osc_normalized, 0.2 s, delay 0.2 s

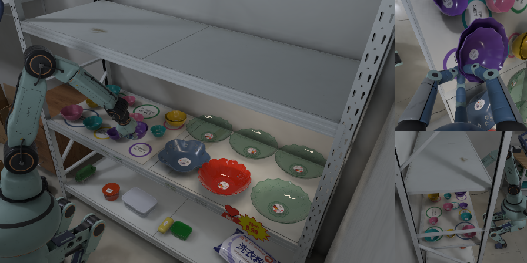R 441 -151 103, 42 15 -90, 71 -67 22, 2, tips 0 -7 146, 13 6 146, -5 3 146. Base. Camera -516 -1087 1070, 70 42 -58, 53 -85 4

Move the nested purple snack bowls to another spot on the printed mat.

[-0.038, -0.100, -0.130, -0.012, 0.045, 0.015, 1.00, 0.000, 0.000, 0.000, 0.000, 0.000, 0.000, 0.000, 0.000, 0.000, 0.000, 0.000, 0.000]
